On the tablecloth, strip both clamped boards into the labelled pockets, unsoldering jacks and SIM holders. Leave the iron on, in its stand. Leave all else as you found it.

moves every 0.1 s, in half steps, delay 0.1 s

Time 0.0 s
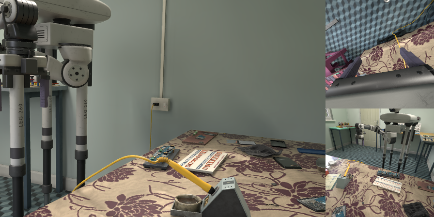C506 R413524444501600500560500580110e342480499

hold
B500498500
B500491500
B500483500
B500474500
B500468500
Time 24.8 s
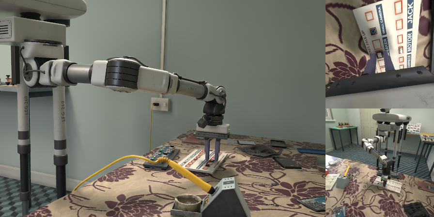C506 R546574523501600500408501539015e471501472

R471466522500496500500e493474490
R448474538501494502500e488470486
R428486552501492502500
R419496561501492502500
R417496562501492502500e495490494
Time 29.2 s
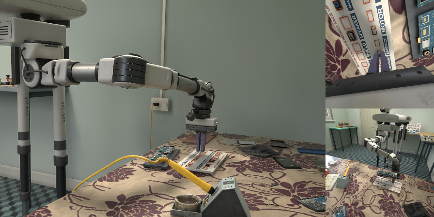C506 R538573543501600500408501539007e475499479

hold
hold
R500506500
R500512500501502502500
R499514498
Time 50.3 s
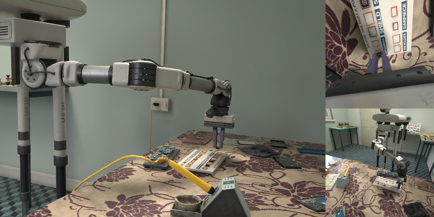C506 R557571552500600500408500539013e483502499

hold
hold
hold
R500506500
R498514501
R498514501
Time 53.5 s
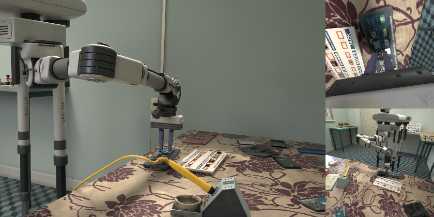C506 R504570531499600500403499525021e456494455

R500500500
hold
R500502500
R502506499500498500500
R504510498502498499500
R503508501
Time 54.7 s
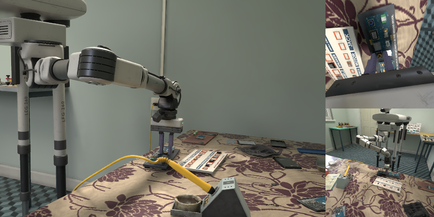C506 R504572530499600501403498524021e456496455

hold
hold
hold
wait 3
R500492500
R503484501
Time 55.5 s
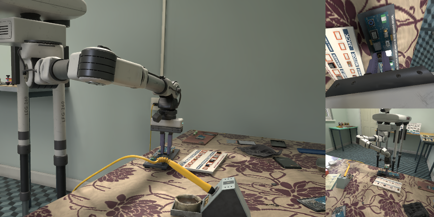C506 R504572530499600501403498524013e456496455

R519476506500502500500
R542478512500504500500
R569486521499506498500
R590494526499508498500e550500555
R598500529499508498500e555504564
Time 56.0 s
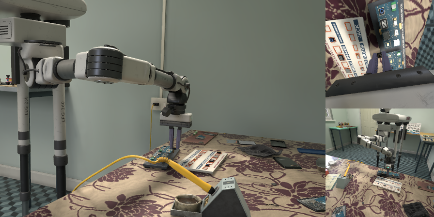C506 R515568533499600501404499527013e460495459

R598502529499508498500e551510566
R598502529501510497500e548516568
R600502530501510497500e547514575
R599504528498508496500e542512578
R592510527498508496500e538518579
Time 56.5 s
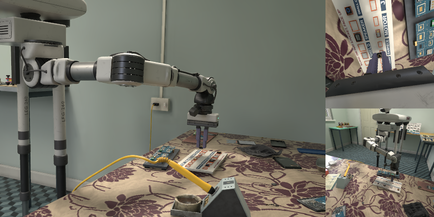C506 R541568541499600501406499535013e474498477

R572518522e530520568
R548524514501504497500e519518546
R525522505
R510516502499502498500
hold
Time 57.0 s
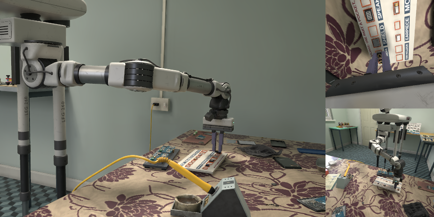C506 R554573545500600501408500538013e481502492

hold
hold
R502506499
R502510499
R500512500
R500508500500500500510
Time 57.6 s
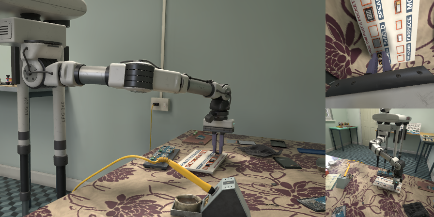C506 R555574545501600500408501539013e481503492

R500504500500500500509
hold
hold
hold
hold
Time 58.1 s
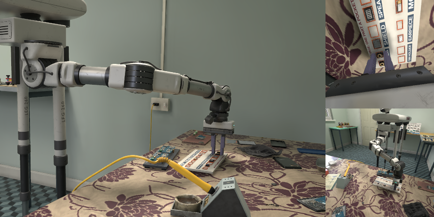C506 R555575545501600500408501539022e481504492

hold
hold
R500492500
R497482499500500500496
R480470492500498500500
R461466484500496500500
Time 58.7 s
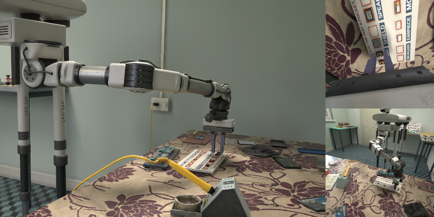C506 R554573545501600500408501539022e481503492

R434474471501494502500e467472427
R412488464501492502500e459478415
R403496460501492502500e450480411
R401498460501492502500
R400498459500492504500
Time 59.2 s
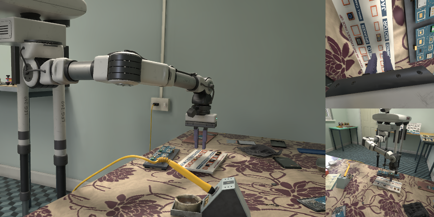C506 R534568537501600501406501533018e472497474

R400498459500492504500e444490430
R401498460501492502500e439484432
R405500463501492502500e441488441
R421506468501492502500e449496452
R443510475e464502469
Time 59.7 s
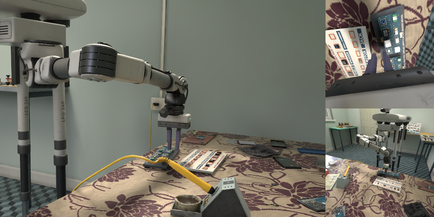C506 R509568527500600501403500526018e456494456

R466514486499498503500e480504483
R486512494e492502493
hold
R500502500
hold
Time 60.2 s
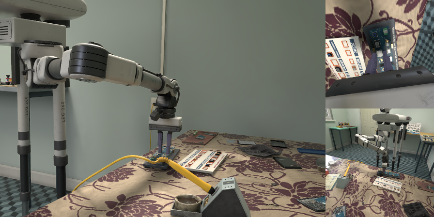C506 R503570524499600501403499524018e451494451

hold
R500506500
R500510500
R500512500
R500510500
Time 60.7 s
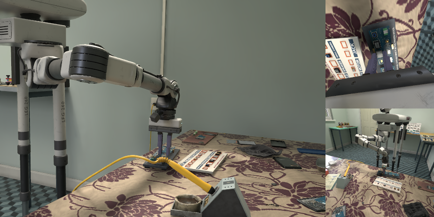C506 R503572524499600501403499524018e451495451

R500506500
R500504500
hold
R500502500500498500482
hold
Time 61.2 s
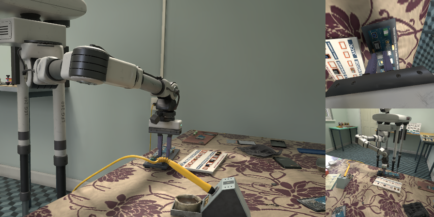C506 R503573524499600501403499524018e451496451

hold
hold
hold
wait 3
R500496500
R500492500
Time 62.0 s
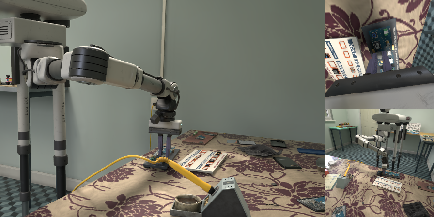C506 R503573524499600501403499524015e451496451

R500484500
R503482501
R520476503500502500500
R544474507500506500500
R575482511500508500500e537492533
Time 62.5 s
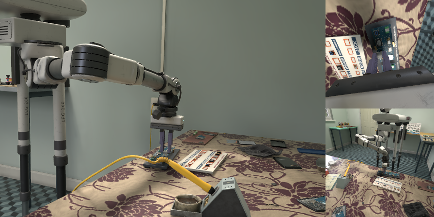C506 R505568525499600501403499525015e452494452

R598494513499510498500
R609504516499510498500
R611506515501510497500
R611508515500512496500e553514565
R608512514500512496500e551516569
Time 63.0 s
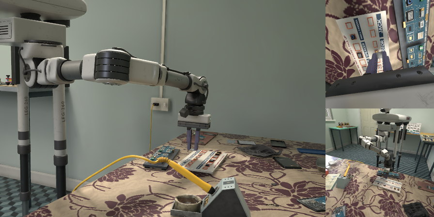C506 R531567528499600501406499533015e465496464

R588522514498508496500e540518561
R563530508499506498500
R533526503
R513518500
R503510501
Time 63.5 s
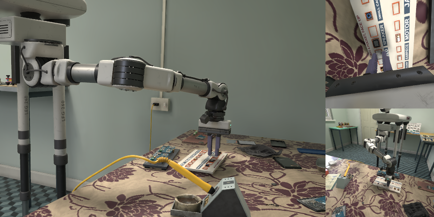C506 R548573530500600500408500539015e474501478

R500504500
hold
hold
R502504499
R502508499
R502510499
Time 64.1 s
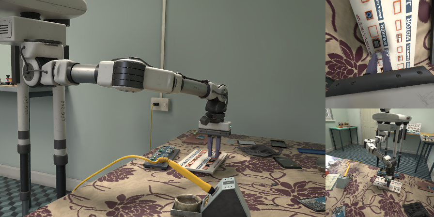C506 R549574530500600500408500539015e475502478

R500508500499500498510
R500504500500500500508
hold
hold
hold
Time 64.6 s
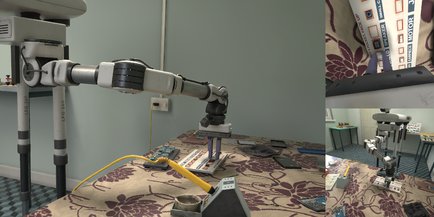C506 R549576530500600500408500539020e475503478

hold
hold
hold
R500492500
R497484499500500500492
R483472497
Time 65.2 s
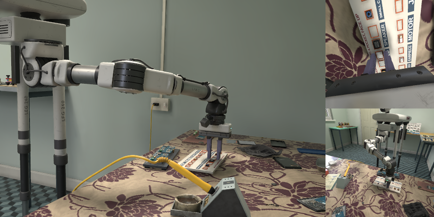C506 R549575530500600500408500539023e475503478

R462466497500498500500e478472466
R435472495500494500500e468468451
R410486492501492502500
R400494488501492502500
R398496489501490502500
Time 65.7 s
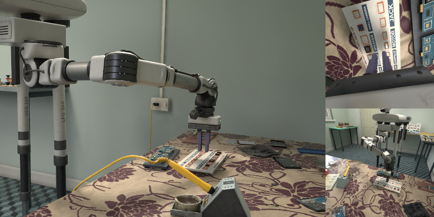C506 R536569529501600501407500536015e468497469

R397496492499490503500e453484448
R397498492499492503500e454480454
R398500489502492504500
R402502489502492504500
R420504493501492502500
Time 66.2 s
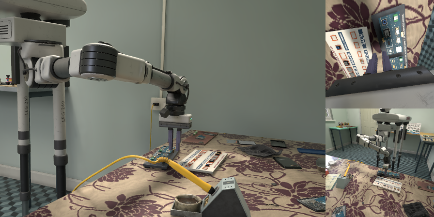C506 R509568527500600501404500528015e455493455

R442510496
R468512498501496502500
R487510500
R497506499
hold
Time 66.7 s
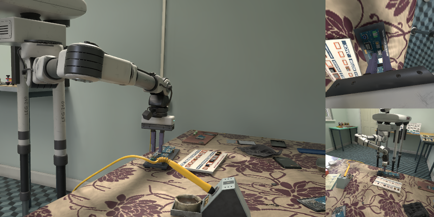C506 R496570526499600501403499524015e449494449

hold
hold
R500506500
R501512497499502503500e503502501
R501512497e504500503
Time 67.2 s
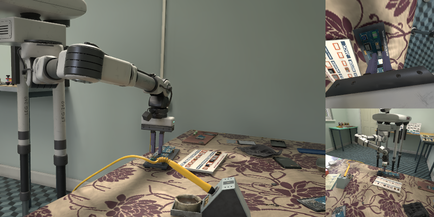C506 R496571525499600501403499524015e449495449

R500508500e504498503
hold
R500502500
hold
R500502500500500500485
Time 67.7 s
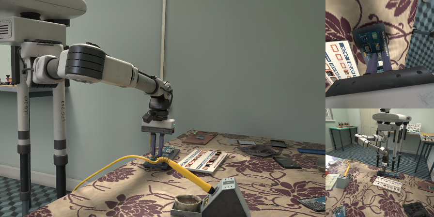C506 R496573525498600501403498524015e449494450

hold
hold
hold
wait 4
R500492500
R503484501
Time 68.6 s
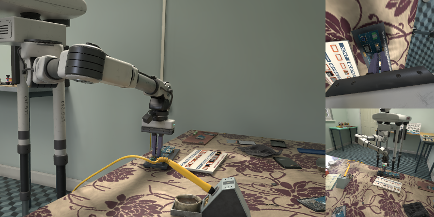C506 R496573525498600501403498524007e449495450

R519474506
R539474511499504498500
R565484518499508498500
R586494524501510497500e550504544
R595502528501510497500e557508554
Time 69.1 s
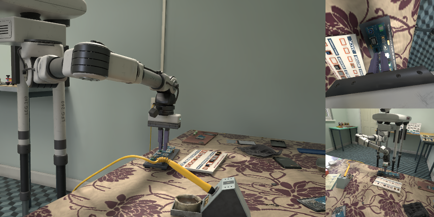C506 R504568527498600501404498527007e454493453

R598504529498512496500e552506554
R595508528498512496500e553512560
R590512526500510496500e548516559
R570520518501508497500
R547526512499506498500
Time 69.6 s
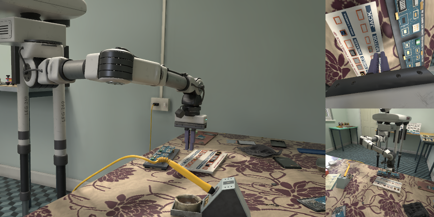C506 R528569535500600500407500536007e468496468

R523522506
R508514503
hold
R500502500
hold
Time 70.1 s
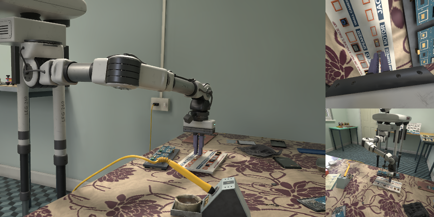C506 R535574536500600500408500539007e471499473

hold
R500506500502500499500
R500510500
R500510500
R500508500500500500515
hold
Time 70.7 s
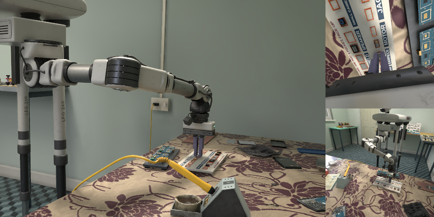C506 R535575536501600501408501539007e471500472

hold
hold
hold
hold
hold
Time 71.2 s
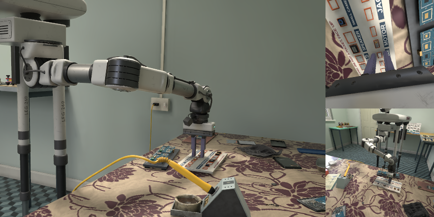C506 R535576536501600501408501539022e471501472

hold
hold
hold
hold
R500492500
R496480497
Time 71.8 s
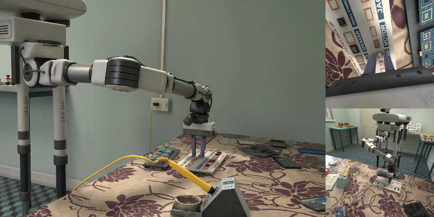C506 R535576536501600501408501539022e471501472

R478468487500498500500
R452464473501494502500e470472459
R426474457501490502500e450470438
R410486447499488503500e440480430
R401494443500486504500e428488424
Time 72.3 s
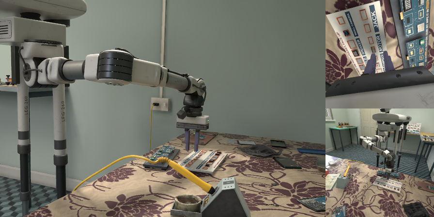C506 R526569531501600501406500535022e465496464

R402496444502486504500e428490433
R416504453502488504500e433492444
R434508464499492503500
R462512479499496503500
R484512490
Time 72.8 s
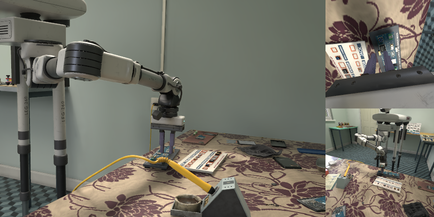C506 R503569518499600501403499525022e447493448

hold
R499504498
R500500500500498500500
hold
R500500500500500500500
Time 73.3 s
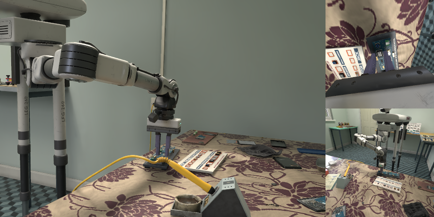C506 R501570517498600501403498524022e446494447

hold
R500506500499500498500
R500510500
R500512500
R500508500
hold
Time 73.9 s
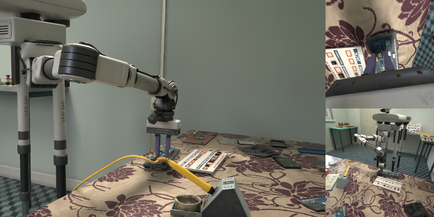C506 R501572517499600501403499524022e446495447

R500502500
R500502500500498500478
hold
hold
hold
